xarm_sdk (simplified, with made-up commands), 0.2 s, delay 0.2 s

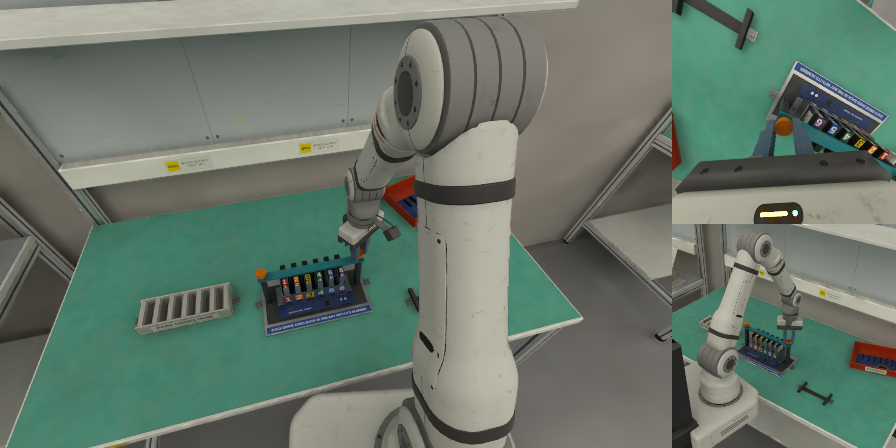R 488 62 149, 0 0 -100, -70 72 0, 23. Base. Camera 4 146 775, 68 -4 -73, -5 -100 0
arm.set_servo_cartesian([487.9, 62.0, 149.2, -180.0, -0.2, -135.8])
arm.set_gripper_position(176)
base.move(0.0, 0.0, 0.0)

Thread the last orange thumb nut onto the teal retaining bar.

arm.set_servo_cartesian([488.1, 62.1, 153.0, -180.0, -0.2, -158.1])
arm.set_gripper_position(0)
base.move(-0.2, 0.0, 0.0)
